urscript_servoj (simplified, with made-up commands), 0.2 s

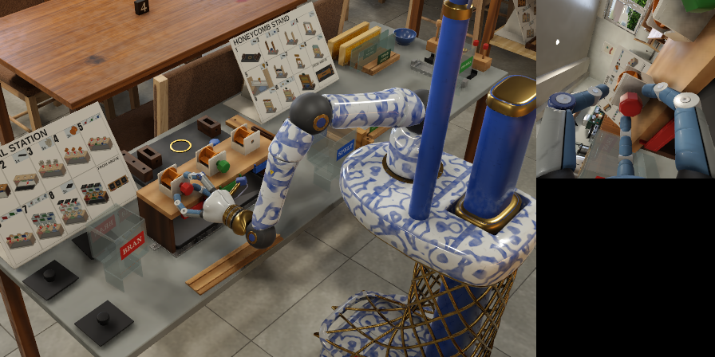R joints -70 69 3 94 -112 89 -13, 446 451 189, 100 5 5, 4 8 -100, 54, tips 0 -35 147, 30 17 146, -31 18 146. Torso joints 586. Base. Camera -670 1358 1342, 53 -58 -62, -73 -68 1
servoj([-1.2271, 1.1985, 0.0576, 1.6356, -1.9523, 1.5524, -0.2288])
rq_move(158)
set_thumb([0.000, -0.035, 0.147])
set_index([0.030, 0.017, 0.146])
set_middle([-0.031, 0.018, 0.146])
set_torso([0.586])
set_base([0.000, 0.000, 0.0000])

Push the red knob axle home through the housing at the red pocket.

servoj([-1.2231, 1.1950, 0.0662, 1.6323, -1.9421, 1.5454, -0.2287])
rq_move(165)
set_thumb([0.000, -0.031, 0.147])
set_index([0.028, 0.016, 0.146])
set_middle([-0.028, 0.017, 0.146])
